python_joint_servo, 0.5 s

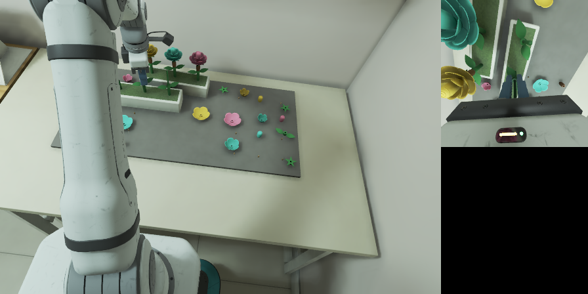R joints -12 39 93 0 49 84, 630 117 113, 0 0 -100, -96 -29 0, 11. Torso joints 495. Base. Camera 13 -130 738, 54 -2 -84, 9 -99 8
arm.servo_j([-0.201, 0.677, 1.618, 0.007, 0.850, 1.472])
arm.gripper.move(0.011)
torso.move(0.495)
base.move(0.000, 0.000, 0.000)

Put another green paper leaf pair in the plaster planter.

arm.servo_j([-0.201, 0.680, 1.618, 0.007, 0.848, 1.463])
arm.gripper.move(0.022)
